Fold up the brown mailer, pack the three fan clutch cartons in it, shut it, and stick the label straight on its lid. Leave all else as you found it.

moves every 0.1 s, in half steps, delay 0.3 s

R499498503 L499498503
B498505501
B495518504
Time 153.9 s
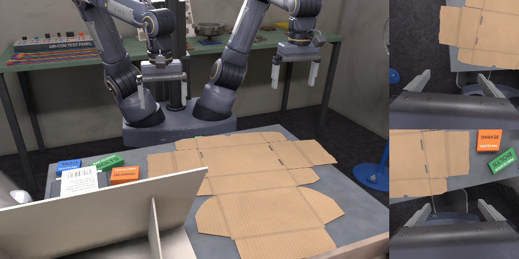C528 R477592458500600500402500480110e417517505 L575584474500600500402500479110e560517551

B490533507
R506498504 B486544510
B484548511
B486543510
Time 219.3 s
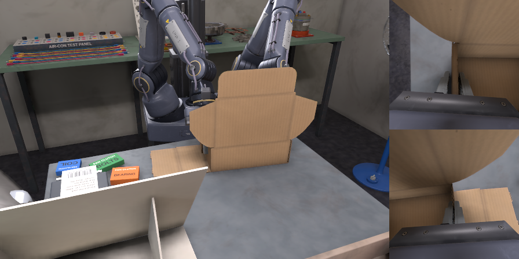C528 R509616429508585449401500484002e469518510 L562620443506584446401499488021e577521533

R497514499
R496518501499502503500
R496522501
hold
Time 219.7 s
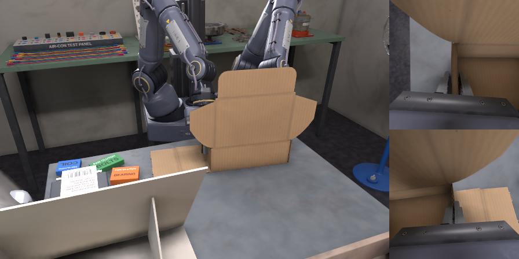C528 R509616429508585448401500484002e469518510 L562620443505584446401499488021e577521533

hold
L499488509493492499500
R496526500 L499476518488486496500
R496530500 L495478526484488493500
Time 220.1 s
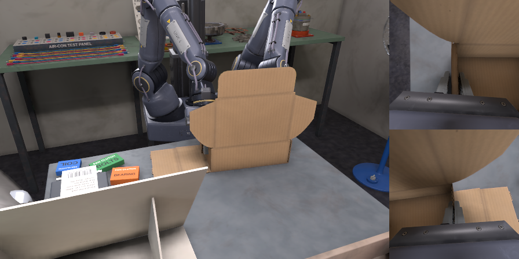C528 R509616429508585448401500485002e470518510 L562620443505584446401499488021e577521532

R496532500 L494486528483494494500
L494494533483498496500
L494496533484500498500
L495498519
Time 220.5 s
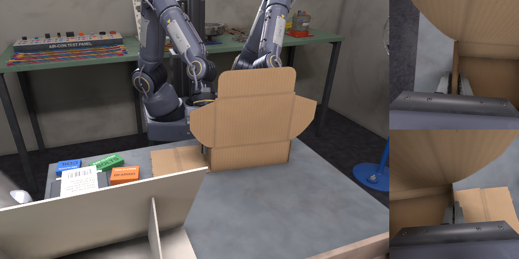C528 R510616429508585448401500485002e470518510 L561617447512579440402501482021e573518537

R494534500
hold
hold
hold
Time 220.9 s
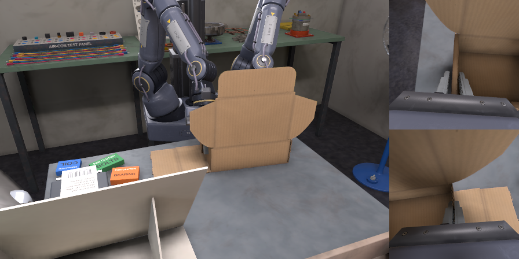C528 R510616429508585448401500485002e470518510 L560616453513574434402500481021e570516543

hold
L501502497
hold
hold
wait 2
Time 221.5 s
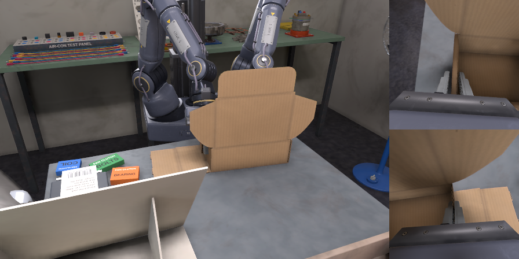C528 R510616429508585448401500485002e470518510 L560616453513574434402500481021e570516543

L501502497
L501508497
L499512498503498501500
L499514498505498502500
L499512498505498502500
L499512498504498500500
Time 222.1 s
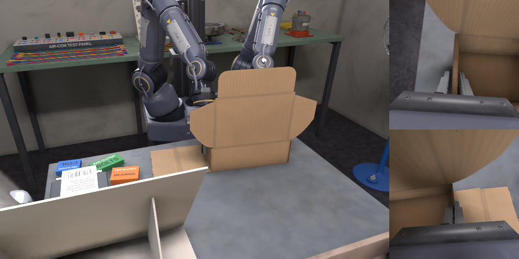C528 R510616429508585448401500485002e470518510 L560617452513574434402500481021e570516542

L499512498
L500512494502500499500
L503508490
L504504488
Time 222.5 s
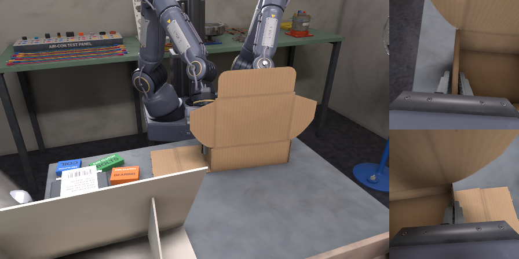C528 R510616429508585447401500485002e470518510 L560619452513576436402500480021e569517540

L503502486
L503502486
hold
hold
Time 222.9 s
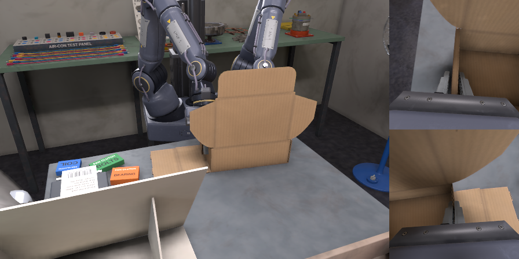C528 R510616429508585447401500485002e470518510 L561620451513576437402500480021e569517537

hold
hold
L501502493
L503502490
L503498490502500499500
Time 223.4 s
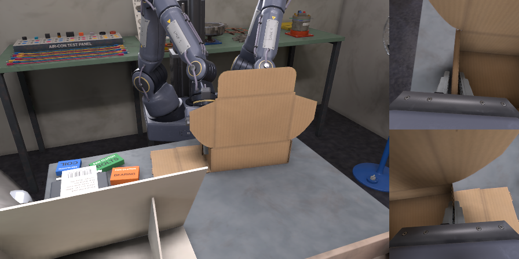C528 R509616429508585447401500485002e470518510 L561620450513576437402500480021e569517537

L503492490504500500500
R496534501 L507488484511498500500
L505488481516500502500e511504491
L503500480521500504500e515510479
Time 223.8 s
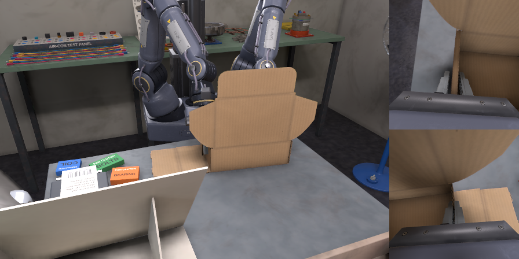C528 R509616429508585447401500485002e470518510 L561620449512577437402500480021e569517536

L503510480522500506500
L502512488516500502500
L500504496507502501500
hold
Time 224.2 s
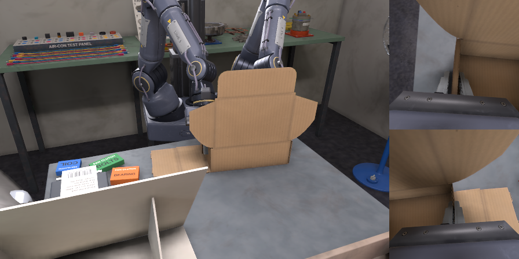C528 R509616429508585447401500485002e470518510 L562619445511584447402500480021e571518535

L499500498498500501488
hold
hold
hold
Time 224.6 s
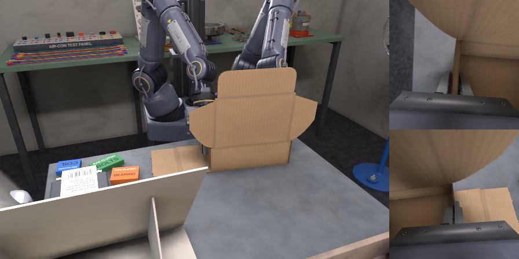C528 R509616429508585447401500485002e470518510 L562620444510587451402500481021e573520532

hold
hold
hold
hold
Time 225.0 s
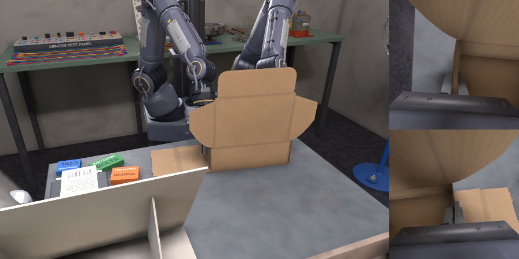C528 R509616429508585447401500485002e470518510 L562620444510586451402500480009e573520532

L502500499502500499510
hold
hold
hold
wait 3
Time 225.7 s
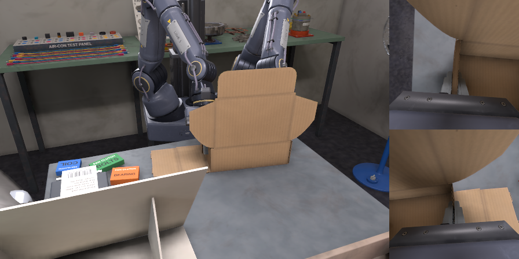C528 R509616429508585447401500485002e470518510 L562620444510587451402500481009e573520532

hold
L494490513493502499500
L492482527487502499500
L492484538485502500500
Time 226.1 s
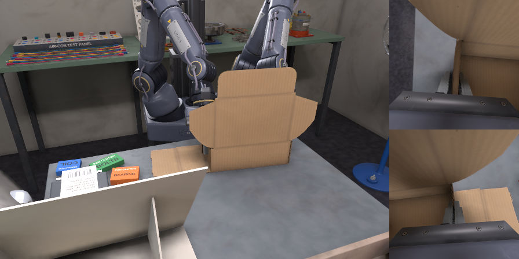C528 R509616429508584447401500485002e470518510 L562620444510587451402500480019e573520532

L493494537487500499500
L495500524
hold
hold
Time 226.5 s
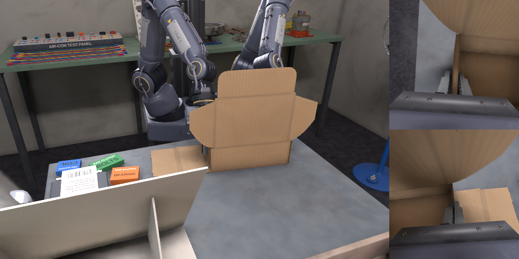C528 R509616429508584447401500485002e470518510 L561617450510582444402499482019e572517538

L500500500
L500500500
L499506498
L499510496
L499512496500502500500
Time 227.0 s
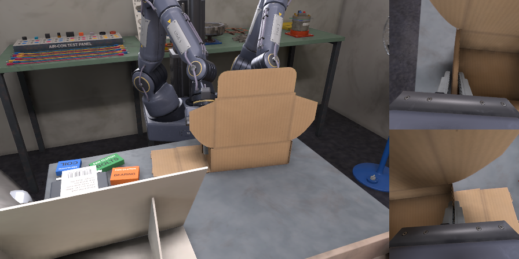C528 R509616429508584447401500485002e470518510 L561617452510581442402499481019e571516541

L499512498
L501514497
L500514496
L500512496
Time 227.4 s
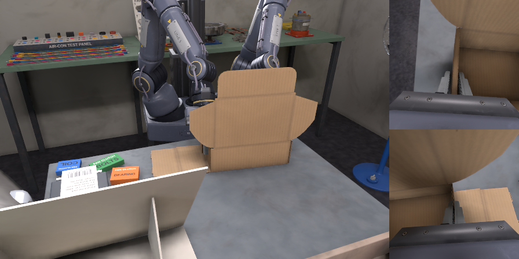C528 R509616429508584447401500485002e470518510 L561618452510581442402499482019e570517540

L500508494
L501504491
L503502486
L503500486
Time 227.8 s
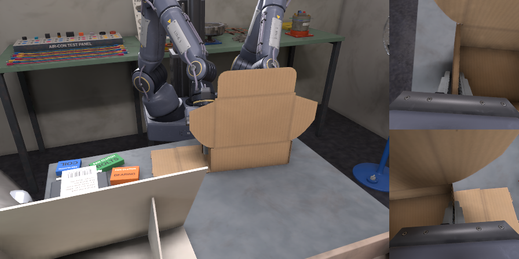C528 R509616429508584447401500485002e470518510 L561621452510581442402499482019e569517538

hold
L501502493498500501490
L500502496
hold
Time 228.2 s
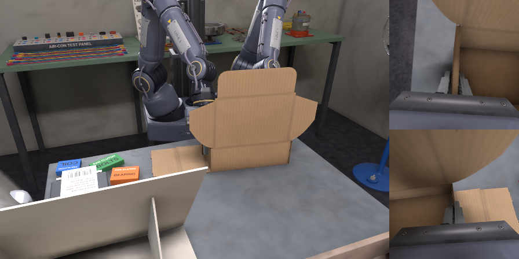C528 R509616429508584447401500485002e471518510 L561621450510581442402499482019e569517536

hold
hold
hold
hold
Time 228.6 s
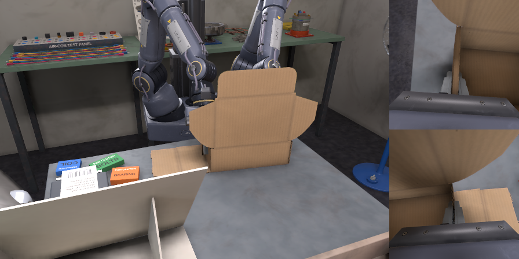C528 R509616429508584447401500485002e471518510 L561621450510581442402499482010e569517536

hold
hold
hold
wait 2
L499506496
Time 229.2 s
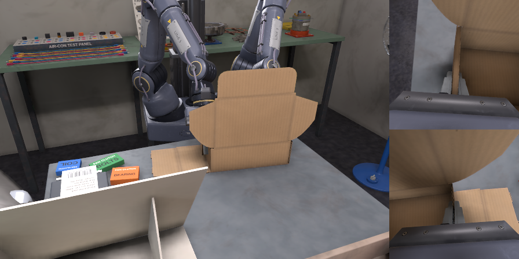C528 R509616429508584447401500485002e471518510 L561621450510581442402499482009e568517536

L500510496
L500516496
L500520494
L500524494
L500528494
R496536501 L500502496500500500500
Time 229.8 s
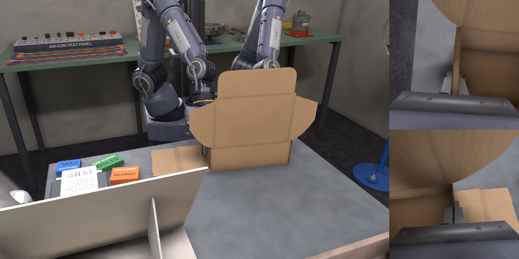C528 R509616429508584447401500485002e471518510 L561621450510581442402499482010e568517536

hold
hold
hold
hold
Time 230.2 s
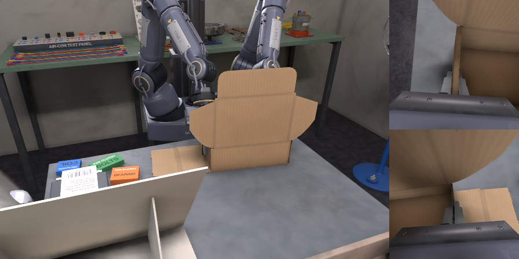C528 R509616429508584447401500485002e471518510 L561622450510581443402499481010e568517536

hold
R496534501 L499502492498502501500
R496520501 L499506492
R494508500505498502500 L499510492498502501497
R496506501
R496506501
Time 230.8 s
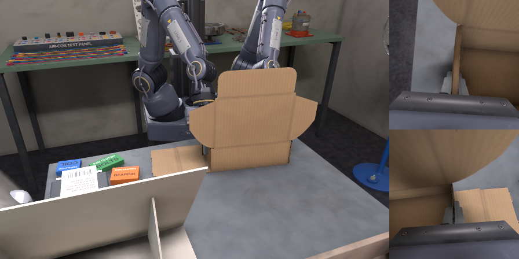C528 R509616429508584447401500485002e471518510 L561622450510581443402500482009e568517536

R498506501 L500512496
hold
hold
R500500500500500500500
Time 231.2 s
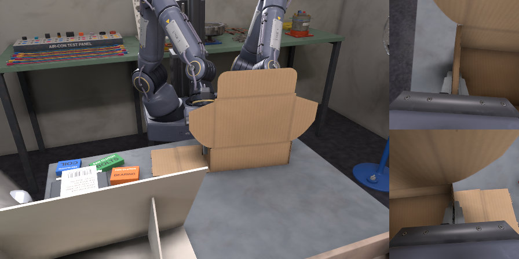C528 R509616429508585448401500484002e469518510 L561622450510581442402500482009e568517536

hold
hold
hold
R500500500500500500520
hold
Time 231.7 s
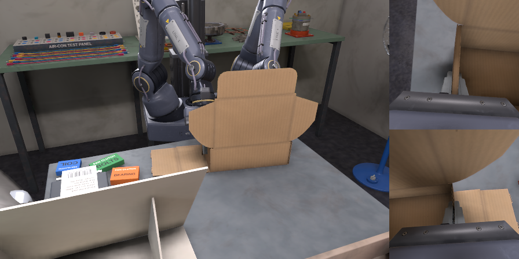C528 R509616429508585448401500484002e469518510 L561622450510581442402500483008e569517536

hold
hold
hold
hold
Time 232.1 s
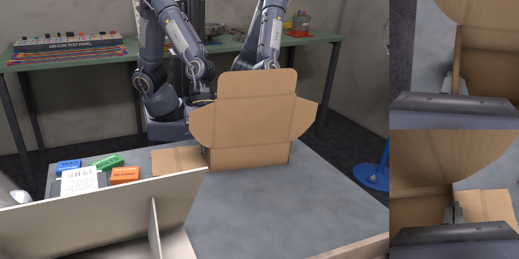C528 R509616429508585449401500484002e469518510 L561622450510581443402500483008e568517536

hold
hold
hold
R497458508501500502518
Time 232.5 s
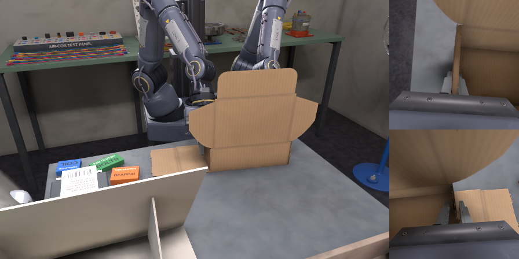C528 R509616429508585448401500484022e469518510 L561622450510581443402500483008e569517536

R493420516503502503528
R480408519512500502500
R459436516524500501500
R434470512541498501500
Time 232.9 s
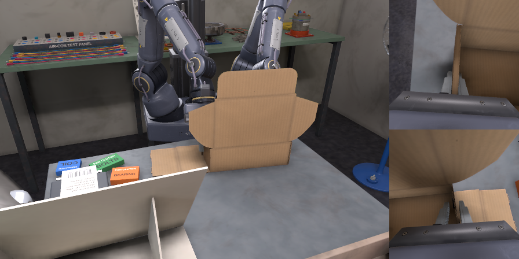C528 R509611430507586449401499484022e468517511 L561622450510581443401500483008e569517536

R418506510552496501500
R405534506552496501500
R408550501546498501500
R415562493535498501500
